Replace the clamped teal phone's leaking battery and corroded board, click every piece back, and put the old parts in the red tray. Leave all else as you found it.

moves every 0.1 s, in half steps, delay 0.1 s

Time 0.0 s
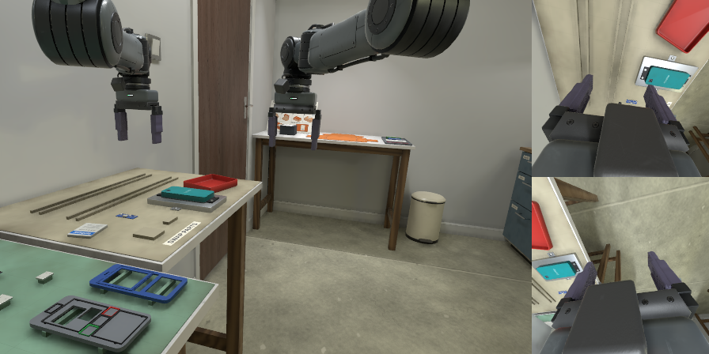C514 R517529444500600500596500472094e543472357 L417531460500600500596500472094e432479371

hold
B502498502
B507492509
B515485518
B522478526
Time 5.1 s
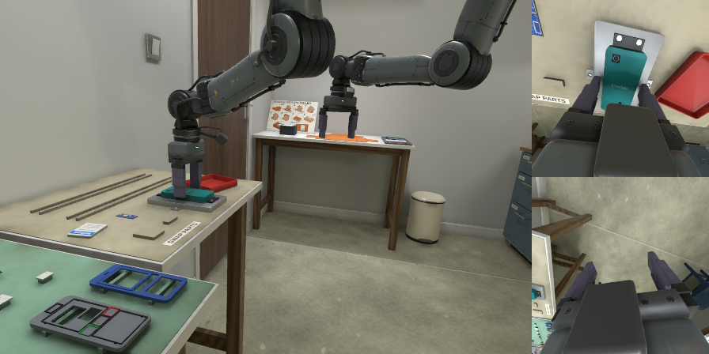C514 R559529510500600500597500524094e604478431 L452561445500600500528500596070e510479384

hold
L500500500503500501460
L500500500503500501460
L499500498500500500460
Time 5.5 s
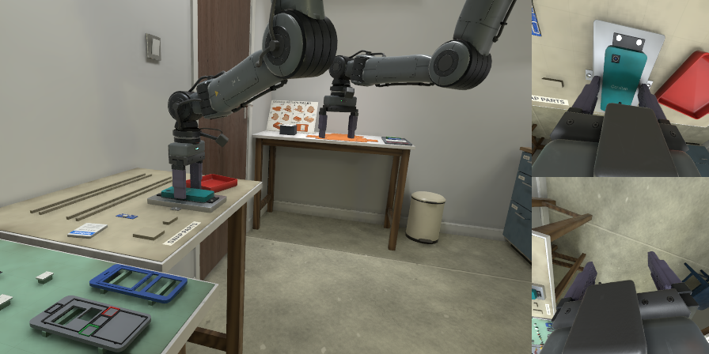C514 R559529509500600500597500524094e604478431 L452561445500600501528499596066e511479384

L498500501500500500460
L499500503500500500490
L499500503500500500490
L499498503500500500490
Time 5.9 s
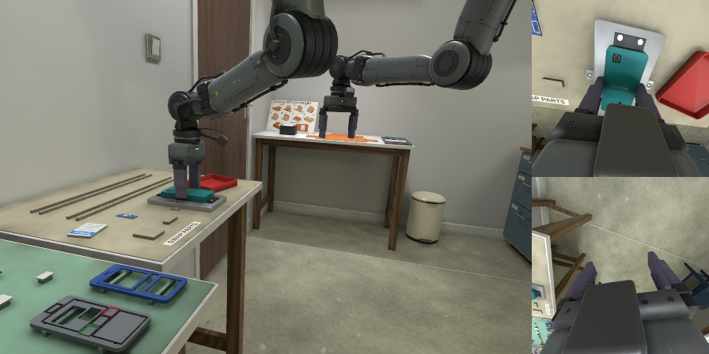C514 R559529509500600500597500524094e604478431 L452561444500600500528500596058e511479384

R501500502 L499496503
L499490503
L499482503
L500480500
L500482500
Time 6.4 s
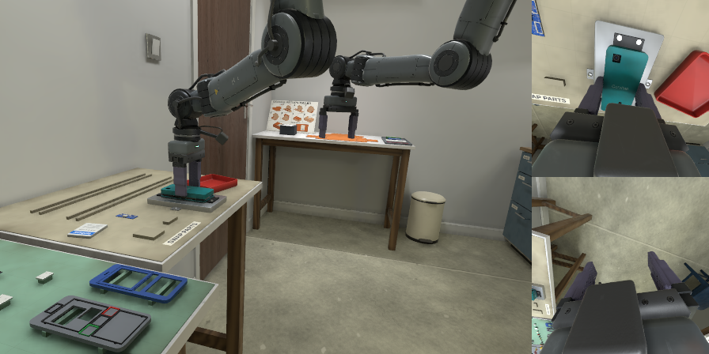C514 R559529510500600500597500524094e604478431 L451559445500600500528500596058e510479382

L500484500
L500490500
hold
hold
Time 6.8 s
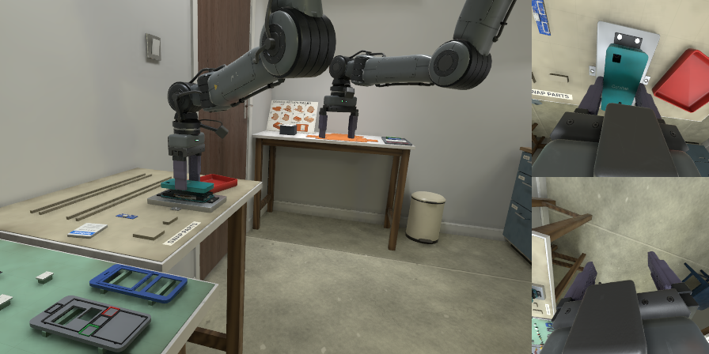C514 R559529510500600500597500524094e604478431 L452556445500600500528500596058e509479381

L486500515
L469500533
L449498557
L436498569
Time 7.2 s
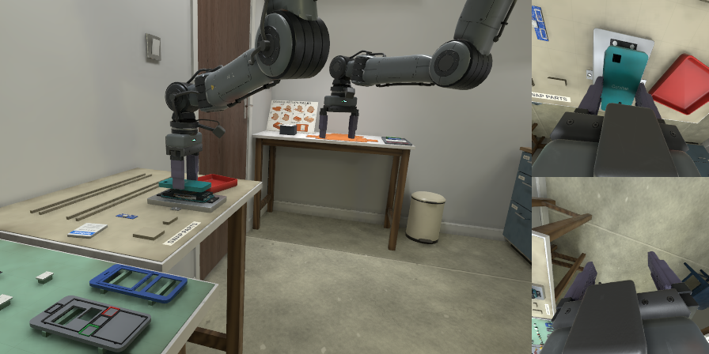C514 R559529510500600500597500524094e604478431 L447556449500600500528500596058e503480388

L430498576
L428498576
L429498578
L432500575
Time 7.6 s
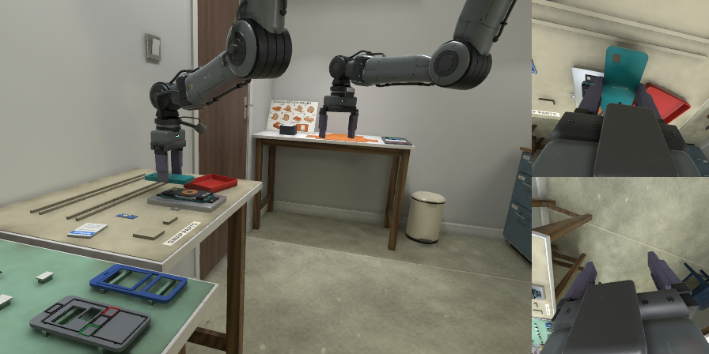C514 R559529510500600500597500524094e604478431 L431556466500600500528500596058e488477407

L443506563
L456516546
L478526524
L494532506
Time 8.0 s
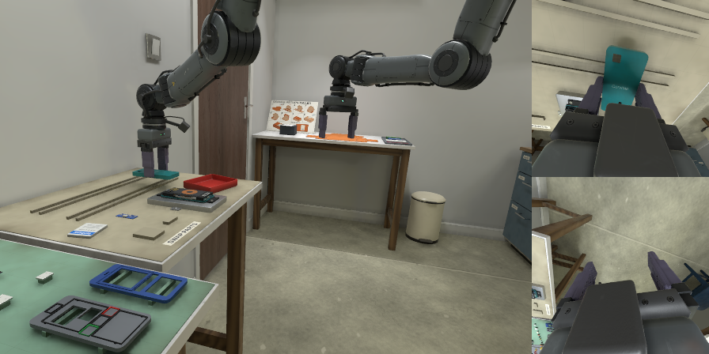C514 R559529510500600500597500524094e604478431 L419558478500600500528500596058e478470420

L502530499
L502520499500500500512
L498510501
hold
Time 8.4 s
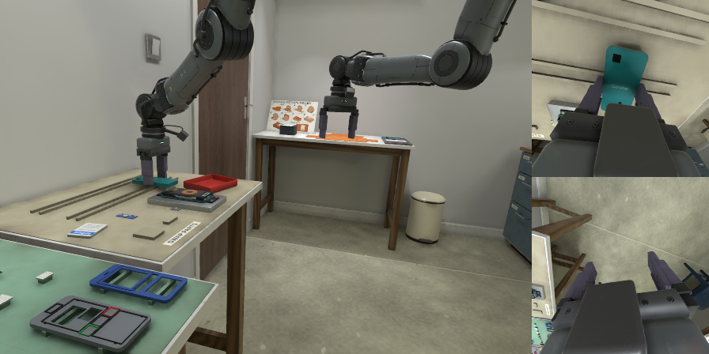C514 R559529510500600500597500524094e604478431 L420564479500600500528500596058e476469422

hold
hold
hold
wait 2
L502482499
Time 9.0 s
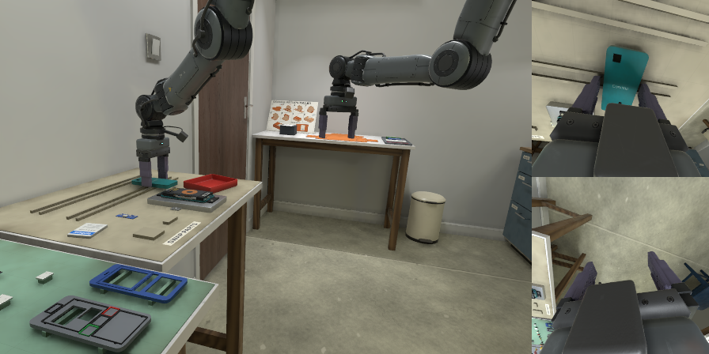C514 R559529510500600500597500524094e604478431 L419564479500600500528500596070e476469422

L502464499500500500484
L510462491
L520466479
L539480460
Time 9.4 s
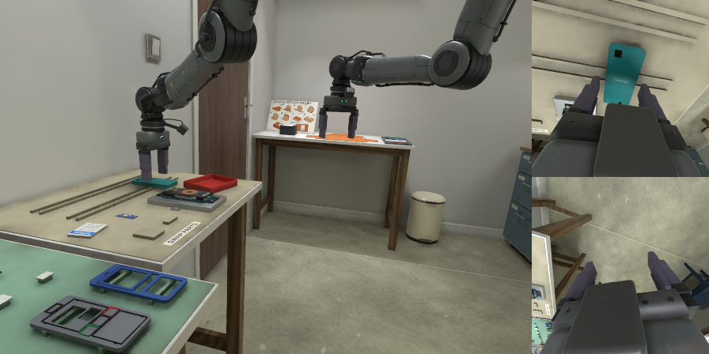C514 R559529510500600500597500524094e604478431 L421557477500600500528500596068e481473416

L555492442
L564500433
L565502430
L565502430
